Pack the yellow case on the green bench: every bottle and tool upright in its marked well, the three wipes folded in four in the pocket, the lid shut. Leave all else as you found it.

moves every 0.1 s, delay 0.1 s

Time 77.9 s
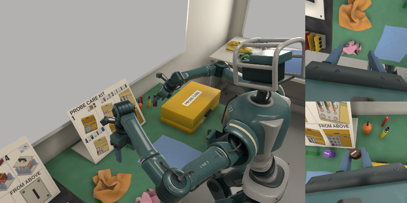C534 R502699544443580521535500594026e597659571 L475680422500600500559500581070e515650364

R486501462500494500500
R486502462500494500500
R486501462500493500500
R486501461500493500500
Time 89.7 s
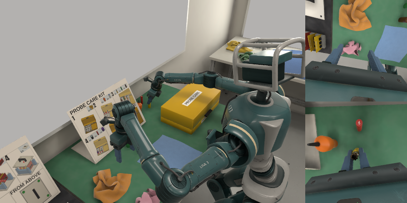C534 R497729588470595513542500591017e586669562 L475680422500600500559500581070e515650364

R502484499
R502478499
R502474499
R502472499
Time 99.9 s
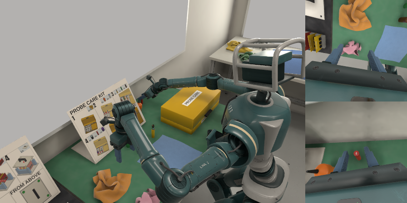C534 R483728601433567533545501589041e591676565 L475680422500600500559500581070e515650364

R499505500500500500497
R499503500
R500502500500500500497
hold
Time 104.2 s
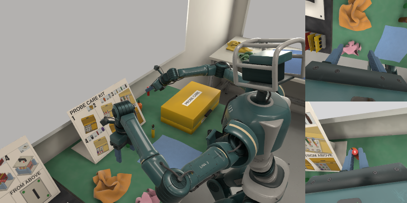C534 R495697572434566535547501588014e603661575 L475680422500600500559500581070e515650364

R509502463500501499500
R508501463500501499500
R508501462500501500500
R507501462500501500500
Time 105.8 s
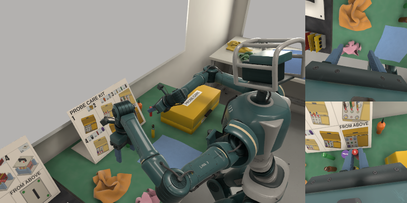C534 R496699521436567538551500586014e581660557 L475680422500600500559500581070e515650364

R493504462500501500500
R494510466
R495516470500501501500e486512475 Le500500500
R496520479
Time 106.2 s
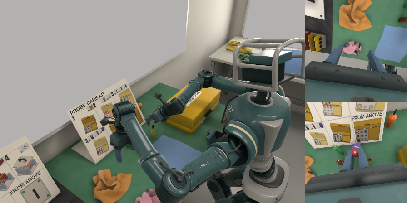C534 R493703506436567539552500585014e573663545 L475680422500600500559500581070e515650364

R497523487
R499524494
R500525498
R500526499
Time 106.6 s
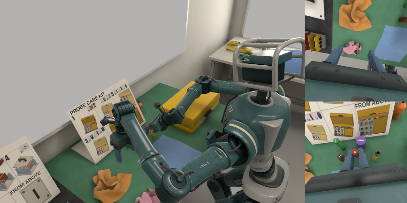C534 R493713502436566539553500585014e571668541 L475680422500600500559500580070e515650364

R500526500
R499526500
R500524500
R500518500
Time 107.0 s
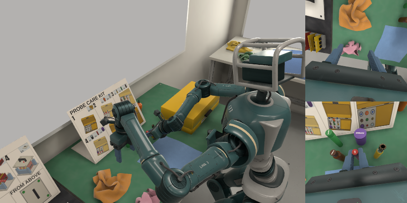C534 R493725502436566539552500585014e571673540 L475680422500600500559500581070e515650364

R500512500e502509500
R500508500
R500506500
R500504500
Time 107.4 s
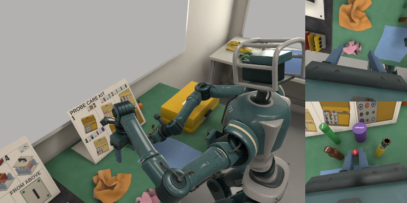C534 R493729502436566539552500585014e572676539 L475680422500600500559500581070e515650364

R500503500
hold
R500502500
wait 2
R500502500500500499519
hold
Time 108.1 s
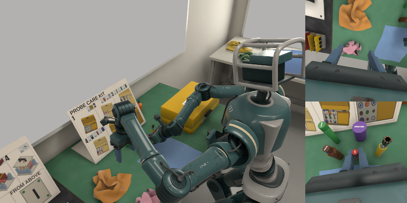C534 R493730502436566539553500585014e572677539 L475680422500600500559500580070e515650364

hold
hold
hold
hold
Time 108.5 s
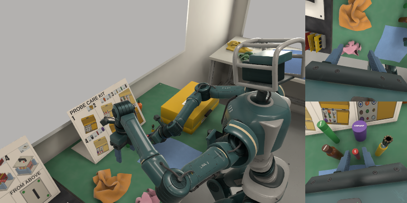C534 R493730502437567539552500585033e572677539 L475680422500600500559500581070e515650364

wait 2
R500496500
R501492500500500501500
R502487499
R503483499
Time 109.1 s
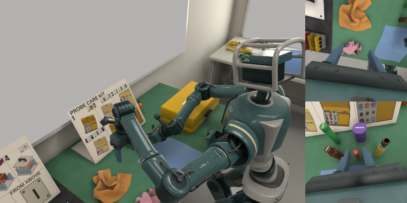C534 R493727502436566539552501585033e571675539 L475680422500600500559500581070e515650364

R504478498
R504474498
R505471499
R506472501499500500500
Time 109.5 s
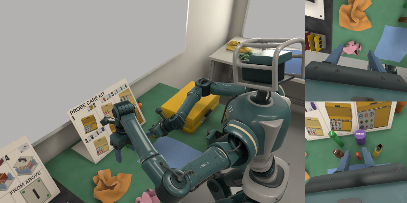C534 R495715501436566539552501585033e571669541 L475680422500600500559500581070e515650364

R506477505496503501500e504495509
R506484509492507501500e505499510
R505489512488510501500e506501511
R505492514487511502500e508505513
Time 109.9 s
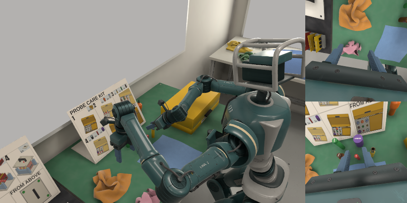C534 R497707505438570537560511579033e574667546 L475680421500600500559500581070e515651364

R505495514487511502500
R505496515486512502500
R505496516486512502500
R506496516487511502500
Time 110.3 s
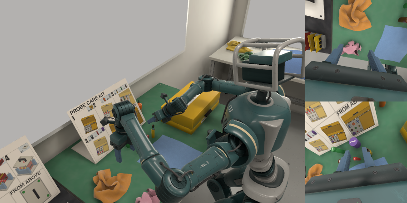C534 R500705511442575532572528563033e578670552 L475680422500600500559500581070e515650364

R506496516487511502500
R505496516486511502500
R505496516486511502500
R505496516487511502500
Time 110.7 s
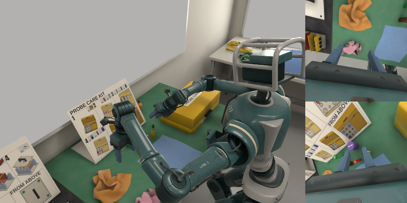C534 R503704518445579526580542542033e583673558 L475680422500600500559500581070e515650364

R505495516487511502500
R505495516486511502500
R505495516487511502500
R505496515487511502500
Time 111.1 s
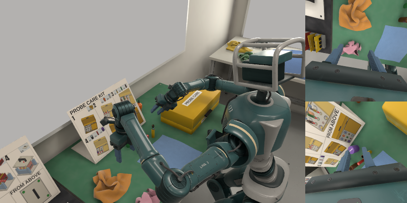C534 R505701526446582519584551519033e588676563 L475680422500600500559500581070e515650364

R505496515486511502500
R505495516486511502500
R504496516487511501500
R503497514488511501500e509511504
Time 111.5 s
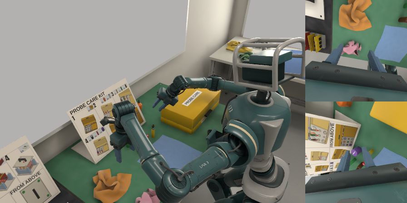C534 R507699532446584511584554493033e594679566 L475680422500600500559500581070e515650364

R501498509492507501500e506509502
Re502502501
hold
hold
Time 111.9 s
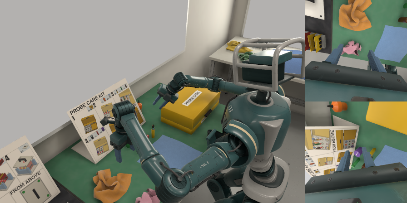C534 R508699535446584508582554484033e595681567 L475680422500600500559500581070e515650364

R500499506495504501500
R501498513489509502500
R501499516486511502500
R499499515486512502504
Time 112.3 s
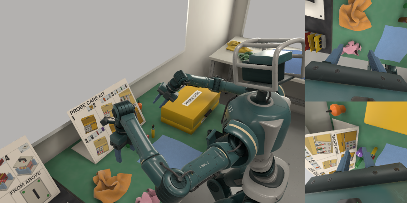C534 R508699539445583503578553467033e598683568 L475680422500600500559500580070e515650364

R497500517486512502500
R495501520486511502505
R494502521487511502500
R492504522487511502505
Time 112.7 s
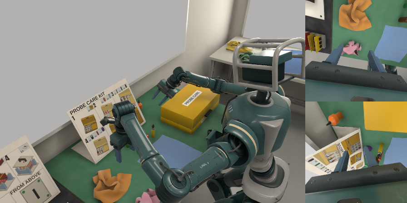C534 R506699548442582496569546444042e602686569 L475680422500600500559500581070e515650364

R489505521487511502500
R488506521486511502505
R487506520486511503500
R486507521487511503504
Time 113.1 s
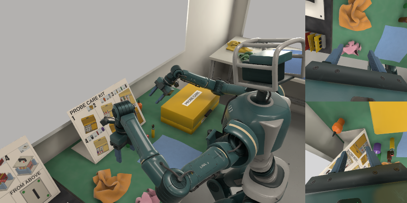C534 R501702557439578489556534424052e603689569 L475680422500600500559500581070e515650364

R486507521487511502500
R487507521487512502505
R487507521487512502500
R487507521486511502505
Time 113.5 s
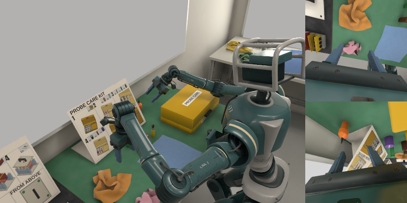C534 R496705567434574486540519410061e601691567 L475680422500600500559500581070e515650364

R487507519486511502500
R488508517488511502500
R489510513491508502500
R490511511494505502500
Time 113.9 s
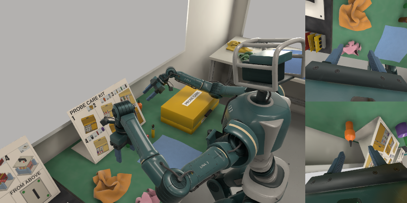C534 R491710574430569483526502403066e598691565 L475680422500600500559500581070e515650364

R491513507497503501500
R492515503
R493515500
R494515499
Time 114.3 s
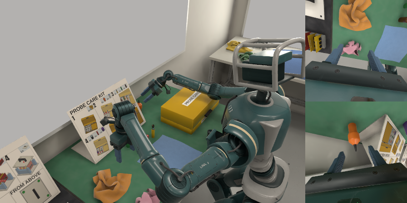C534 R487716576429568483523499403066e596692562 L475680422500600500559500581070e515650364

R496513499
R496510500
R497507500
R498504499
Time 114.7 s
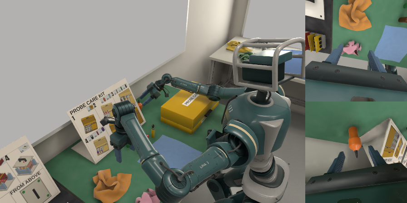C534 R485721576429568483523500403066e594693561 L475680422500600500559500581070e515650364

hold
hold
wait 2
Re503493507
R500501500e505486512
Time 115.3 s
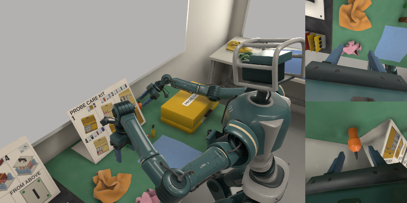C534 R485721575429568483523500403066e595692562 L475680422500600500559500581070e515650364

R501501500e505485513
Re504484512
R501501499e503484511
R501501499500499499500e502483508
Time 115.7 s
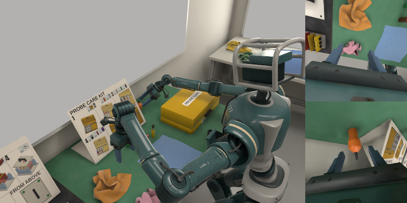C534 R485721575428568483523500403066e597685567 L475680422500600500559500581070e515650364

Re501482507
Re501482506
R501501501e501481506
Re501483504
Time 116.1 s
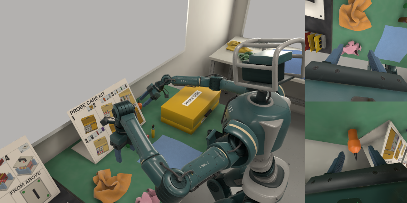C534 R485721575429568483523500403066e597677570 L475680422500600500559500581070e515650364

R500501500e499482503
R500501500e498483502
R501501501e498484501
Re498483500
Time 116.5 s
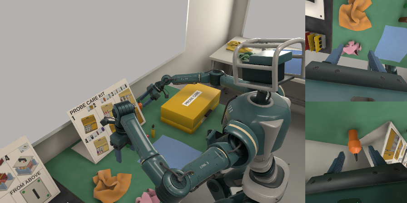C534 R485721575429568483524500403066e597669571 L475680421500600500559500581070e515650364

hold
hold
hold
R500500500
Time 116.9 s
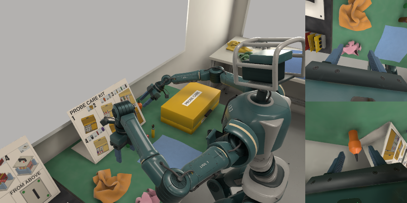C534 R485721575429568483524500403066e596667571 L475680422500600500559500580070e515650364

R499501500
R498502500
R497503499499501499500
R495504499
R493506499
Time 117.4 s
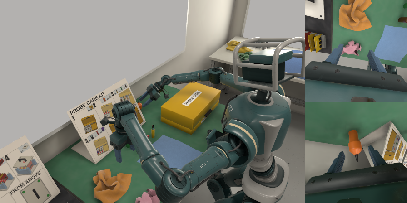C534 R484722575429568483523499403066e594668569 L475680422500600500559500581070e515650364

R492507499
R491507498
R491506498500500500497
R493506499
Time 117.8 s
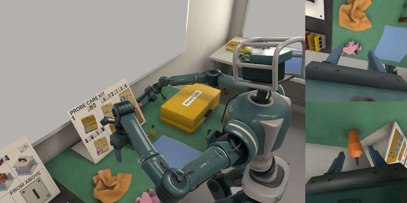C534 R481725575429568483523499403065e590671565 L475680422500600500559500581070e515650364

R495506499500500500497
R496503499
R498501499
R499501500
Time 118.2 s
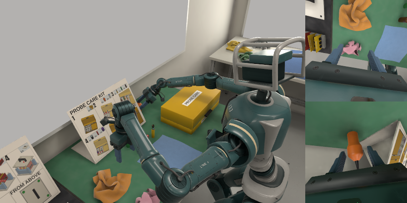C534 R479727574429568482523499403060e587672562 L475680422500600500559500581070e515650364

hold
hold
R500500500500500500497
hold
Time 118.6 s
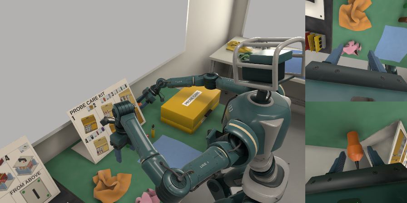C534 R478728574429568482523499403060e587673562 L475680422500600500559500581070e515650364

R500500500500500500497
hold
R500500500500500500497
hold
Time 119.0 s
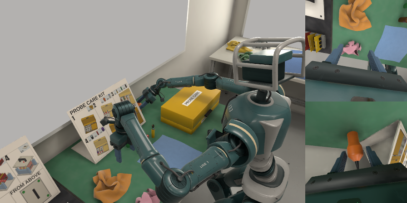C534 R478728574429568482523499403051e587673562 L475680422500600500559500581070e515650364

R500500500500500500497
hold
R500500500500500500497
hold
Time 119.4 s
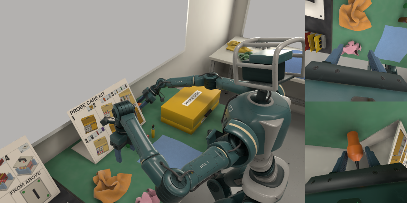C534 R478728574429568482523499403045e587673562 L475680422500600500559500581070e515650364

R500500500500500500497
hold
R500500500500500500497
hold
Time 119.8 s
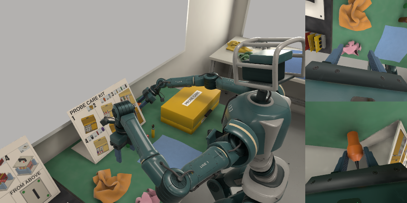C534 R478728574429568483523499403039e587673562 L475680422500600500559500581070e515650364

R500500500500500500497
hold
R500500500500500500497
hold
R500500500500500500497
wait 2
R501498500
R502495501
R504491502
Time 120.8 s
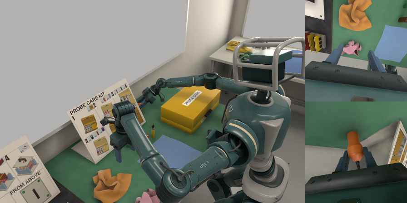C534 R479727574429568482523499403038e588672563 L475680422500600500559500581070e515650364

R507487502
R509482503
R511479503
R512477503
